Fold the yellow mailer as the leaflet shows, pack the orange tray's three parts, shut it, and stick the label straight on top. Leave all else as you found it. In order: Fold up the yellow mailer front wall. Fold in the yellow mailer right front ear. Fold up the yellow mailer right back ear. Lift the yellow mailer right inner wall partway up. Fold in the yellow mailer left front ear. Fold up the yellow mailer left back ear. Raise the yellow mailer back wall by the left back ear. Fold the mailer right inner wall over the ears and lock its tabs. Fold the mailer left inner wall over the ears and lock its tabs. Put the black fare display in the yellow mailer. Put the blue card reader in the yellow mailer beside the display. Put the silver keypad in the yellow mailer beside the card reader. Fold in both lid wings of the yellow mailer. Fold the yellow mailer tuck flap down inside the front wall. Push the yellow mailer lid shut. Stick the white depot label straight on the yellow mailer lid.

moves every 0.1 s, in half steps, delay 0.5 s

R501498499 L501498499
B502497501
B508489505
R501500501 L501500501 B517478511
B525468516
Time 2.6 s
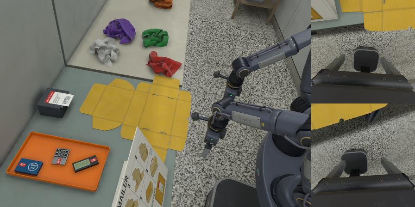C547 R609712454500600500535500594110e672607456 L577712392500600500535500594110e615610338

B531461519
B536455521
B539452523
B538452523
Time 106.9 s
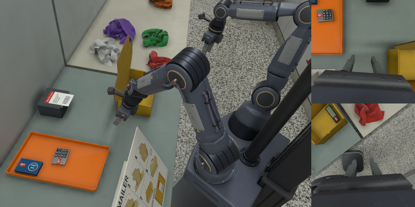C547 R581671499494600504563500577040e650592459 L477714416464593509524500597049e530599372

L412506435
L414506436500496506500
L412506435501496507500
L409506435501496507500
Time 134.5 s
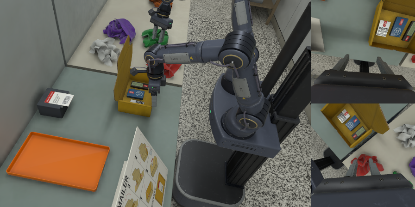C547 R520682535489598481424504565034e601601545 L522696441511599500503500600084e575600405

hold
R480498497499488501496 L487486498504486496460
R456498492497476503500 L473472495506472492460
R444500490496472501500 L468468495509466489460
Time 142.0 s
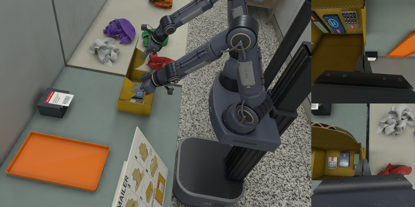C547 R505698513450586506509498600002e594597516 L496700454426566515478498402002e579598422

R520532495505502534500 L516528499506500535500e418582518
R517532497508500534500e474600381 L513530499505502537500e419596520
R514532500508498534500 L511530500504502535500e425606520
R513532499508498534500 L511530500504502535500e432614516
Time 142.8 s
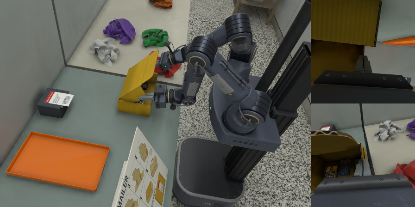C547 R513710510414549514519504598002e592621460 L504712454403518513488503401002e549626427

L501498501
R501500501500500500540
R501498501500500500540
R501498501500500500540
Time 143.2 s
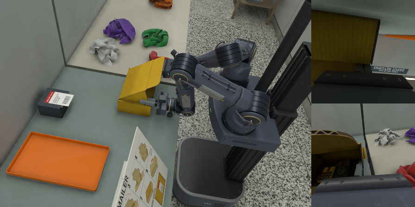C547 R514714510408536515517503598002e589637451 L505716454401504513487503401002e542641428

R503498500501502501540
R503500500501502501540
R501500499500500500540
hold
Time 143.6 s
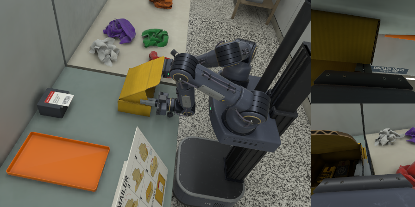C547 R514714510408536515517503598002e589636452 L505716454401504513487503401002e542641428

hold
hold
hold
hold
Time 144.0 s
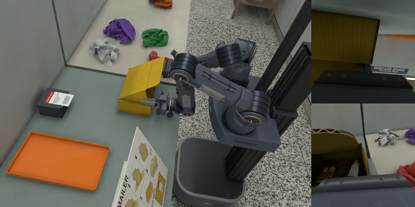C547 R514714510408535515518503598040e589637451 L505716454401504513487503401002e542640428

hold
R508496500
R537484498501500499500
R564470497504498499500
R561460508514490495500
R541458522523482489500e514462514
R528458532526478486500e501458527
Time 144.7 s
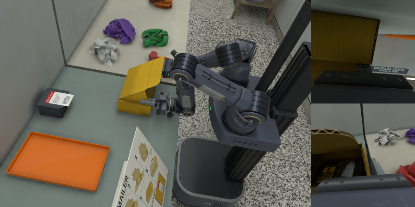C547 R514714510408536515517503598052e589637451 L505716454401504513487503401002e542640428

R519460534527478488500
R518460536529478486500
R515460530529478486500
R511460523529478486500
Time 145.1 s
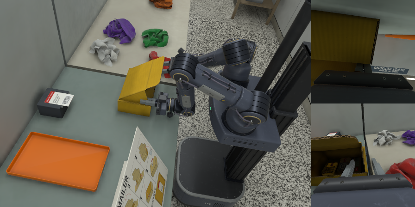C547 R525708511408538513512495599052e596629452 L505716454401504513487502401002e542640428

R505458514529478486500
R501456507529478486500e546462511
R497454500529478486500e552470505
R494454497529478486500e555468508
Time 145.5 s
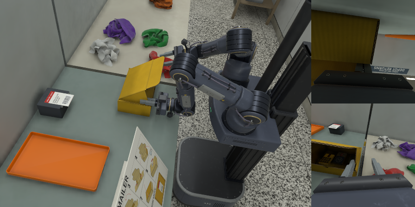C547 R530698519411546506492472596052e597619459 L505716454401504513487503401002e542640428

R494454494529478486500e554470512
R494456494529480486500e548476509
R493458490529480486500e541482505
R489464483529478486500e533494496
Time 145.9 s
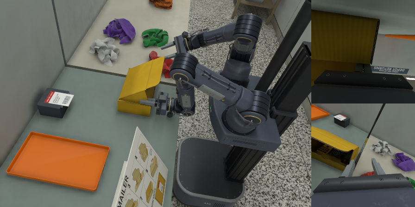C547 R530690521415553503475456586052e606610463 L505716454401504513487503401002e542640428

R486472474529478486500e522506485
R482484461530478488500
R477494447530478488500
R473504440529478486500
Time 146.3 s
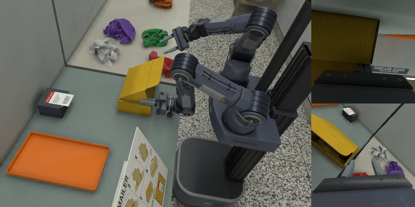C547 R528680520421561502457443570052e617605465 L505716454401504513487503401002e542640428

R470508434527478485500
R470510432529478486500
R474512436527480488500e492550457
R490524446521482491500e498544463
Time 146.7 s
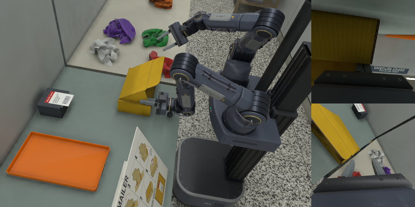C547 R524675513427568503441435548052e621608460 L505716454401504513487503401002e542640428

R509536463513488493500
R522538479507494496500
R526536492
R524540496
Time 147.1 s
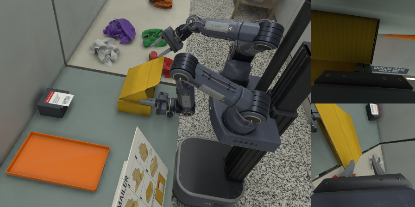C547 R518677499434574507428434523052e620618450 L505716454401504513487502401002e542640428

R516548499
R504554501 L501498501500500497500
R494552503
R484544504
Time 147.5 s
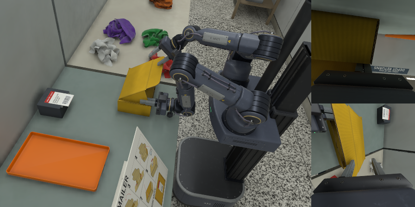C547 R519685491436577510424436511051e622622446 L505716454401503513487503401002e542641429

R479536504
R474528505
R477520505e466516499
R493508504
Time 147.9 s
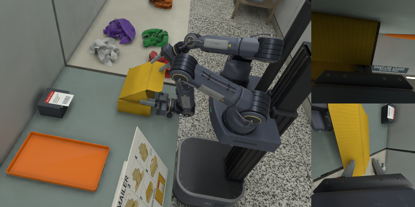C547 R521694491436576510425435511051e620624446 L505716454401502513487503401002e542642429

R511496500
R527478499
R531468498
R521476499
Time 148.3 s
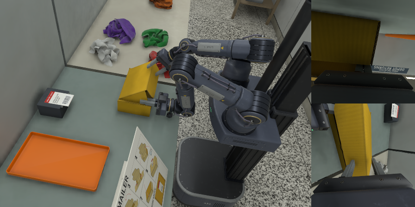C547 R516701492437577510424436511051e613626446 L505716454401503513487503401002e542641428

R508490500
hold
R501498501
hold
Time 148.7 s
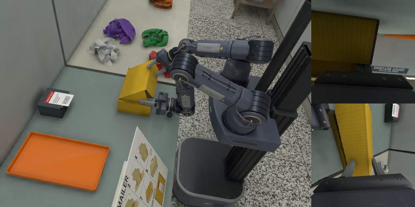C547 R519698491437577510424436511052e618624446 L505716454401504513487502401002e542640428

hold
hold
R500498503
hold
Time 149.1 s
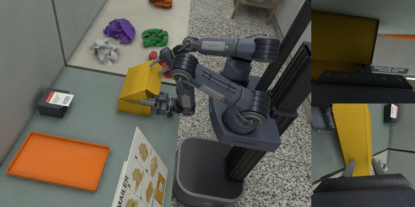C547 R520696491437577510424436511052e619623446 L505716454401504513487502401002e542640428

hold
R501498501
hold
L503498500501502501540
L503498500501502501540e496506487
L504498501501500501540e493506481
L503498500501500499540e499504490
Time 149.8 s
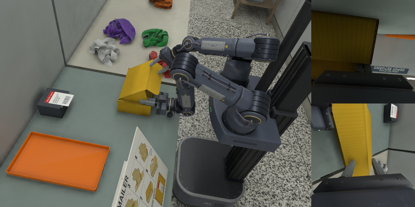C547 R520696491437577509424436511052e619623446 L505716454401504513487502401002e542640428

L501498501500500500540
L501498501500500500540
L501500501500500500540
L501498501500500500531
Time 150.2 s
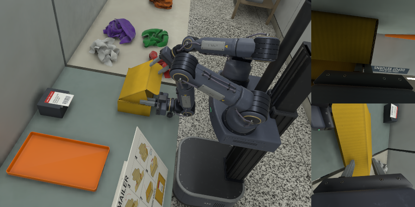C547 R520696491437577510424436511052e619623446 L505716454401503513487502401026e542641426

hold
hold
L503500500
Le496508490
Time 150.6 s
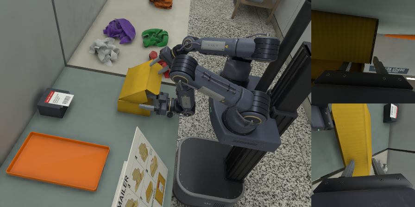C547 R520696491437577510424436511052e619623446 L505716454401504513487503401076e542641426

L521498496e491516473
L553496485e485528462
L559486463499502493500e493510429
L535470436498502480500e516456379
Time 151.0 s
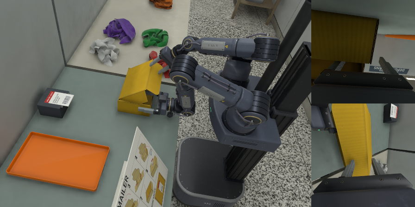C547 R520696491437577510424436511052e619623446 L505716454401504513487503401100e542641426

L507460421496500470500e555398370
L492458425495500466500
L477464447494502465500
L461468477492502463500
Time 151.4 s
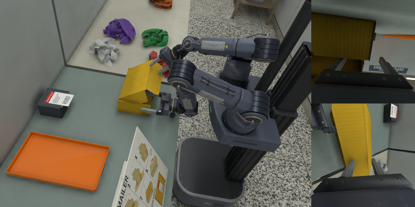C547 R520696491437577510424436511052e619623446 L512715451401505513487503401100e540644417

L449474502492500463500
L446478522495500463500
L443480530496500462500
L446482530495500463500
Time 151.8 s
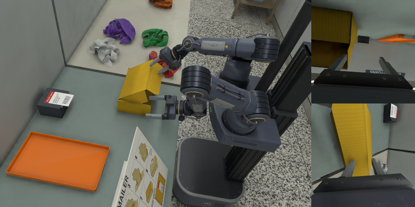C547 R520696491437577510424436511052e619623446 L513707436405527513487502401100e556619394

L454482527495502469500
L468486525498502477500
L480492517497500483500
L481492515496500484500e506488555
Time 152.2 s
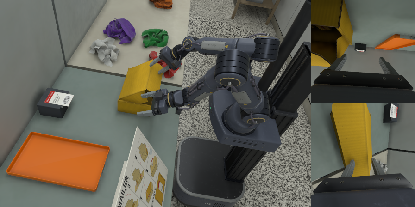C547 R520696491437577510424436511052e619623446 L501702436415552511487501401100e572605394

L479490512497500486500e501494544
L476492521497500486500e487508518
L473498532496500479500e462528489
L469504549495500472500
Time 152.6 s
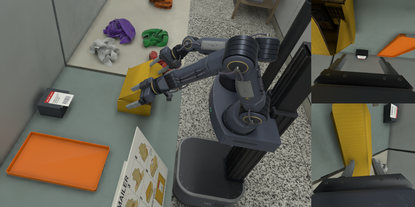C547 R520696491437577510424436511052e619623446 L491699442428569510487501401100e575600404

L475516569496502467500
L481528587496502467500
L484534599495502466500
L485534600495502469500
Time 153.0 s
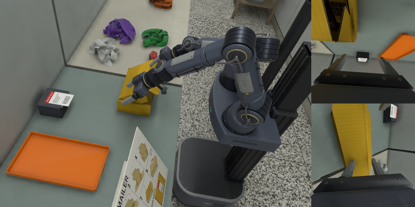C547 R520696491437577510424436511052e619623446 L485698447438578508487500401100e572602409

L487536593495500472500
L488540592496500473500
L496550568497500483500
L503560544499500490500
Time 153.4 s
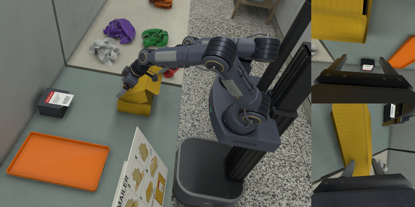C547 R520696491437577510424436511052e619623446 L480702461457590506486500401100e557615415

R496506501 L508558523
R489514503 L511554514
R483518505 L507536507
R482520504 L503512503
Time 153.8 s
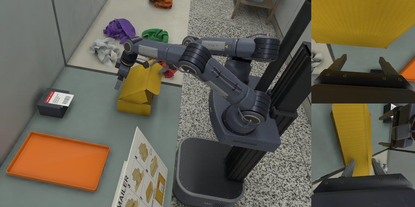C547 R520696491437577509424436511052e619623446 L477711481477597504486500401100e546633430

R482520504
R484518504e475516497
R490512504
hold
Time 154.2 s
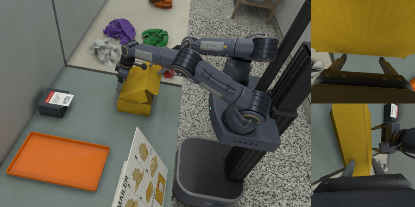C547 R519698492437577509424436511052e616624446 L478723486480598503486500401100e544639434

R499500501
hold
hold
R494508503500498503500
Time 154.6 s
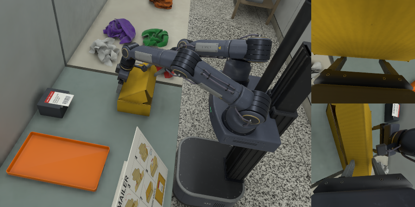C547 R515702492437577509424436511052e611626446 L478724486479598504486501401100e544639434

R491520505500496503500
R494530506
R500536503
R506534500e488528487
R507528499501500499500
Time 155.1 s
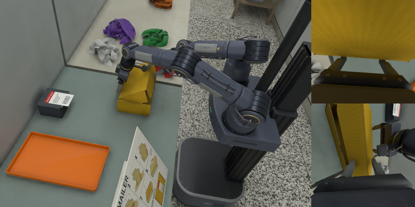C547 R515703492437577509424436511052e611626446 L478724486479598504486501401100e544639434

R509522497497500486500
R510514499495500472500e471474528
R510508499495498463500e466486525
R510508499495500460500
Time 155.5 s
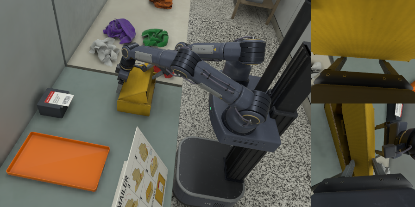C547 R514709493436576508424435510052e607630445 L478724486479598503486501401100e544639434

R510512499494500459500
R511514500495500460500
R514518500497500459500
R514520500495500460500
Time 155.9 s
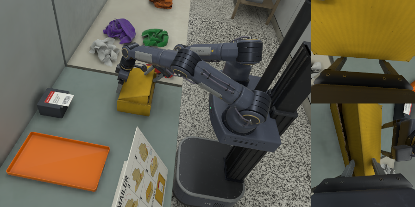C547 R516712493450586506415449511053e603627449 L478724486479598503486501401100e544639434

R511526500495500469500
R507530502498500480500
R506522500499500490500
R504510501
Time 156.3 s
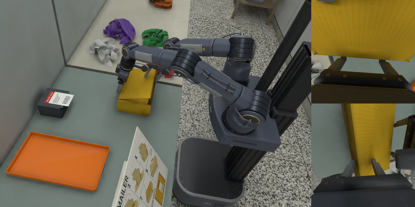C547 R517715492473596504405473512052e594629452 L478724486480598503486501401100e544639434

hold
hold
R504490501 L497464494500500500460
R504480501 L492432486499502501460
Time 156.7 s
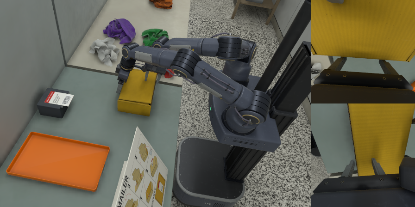C547 R519720492492600501401492513052e587633455 L479724486480598503486500401100e544639434

R503472500 L481430477493510510460e513470496
R501474499 L472454471487518515500
R501484501 L468476470484522518460
R501494501 L468490470483524519460
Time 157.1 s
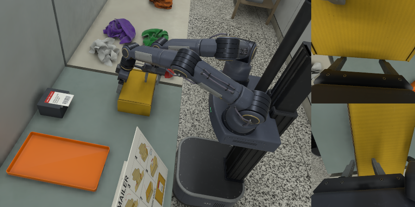C547 R519720492493600501401493513052e587632456 L478722486480598503486500401100e544638433

L467496471480524519460
L467496471481524521472
L467496471481524521500
L467494471483524519500
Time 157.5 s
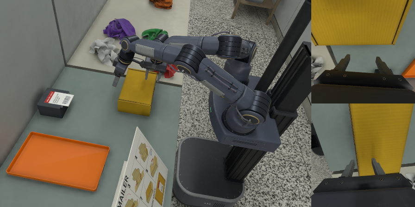C547 R519715492493600501401493513052e588630456 L472711480471596498475491404065e547632432

L464494471481524521500
L464496471481524521500
L465496472481526521500
L467494471483526519500
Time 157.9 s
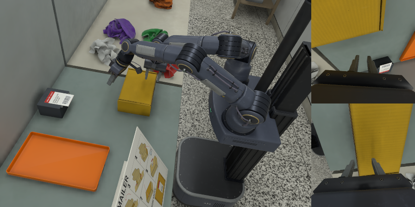C547 R519715492493600501401493513052e588630456 L464710473454588492459470414024e547631431

L467494471483524519500
L464494471483524522500
L464496474483524522500
L468496475483524519500
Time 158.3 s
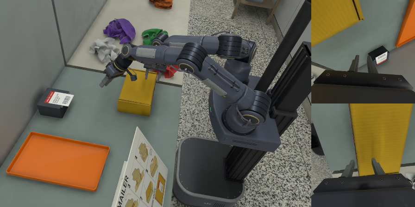C547 R519715492493600501401493513052e588630456 L456710467441580490451454426024e548630430

L469500477483524519500e500504514
L469500477481524521500
L471504478481524521500
L474508478483524519500
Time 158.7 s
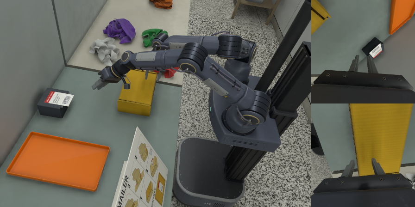C547 R519715492493600501401493513052e588630456 L448709461428569492447438443024e548629429

L475512480483524519500e481528480
L476514481483524519500
L476520484481526521500
L476520487481526521500
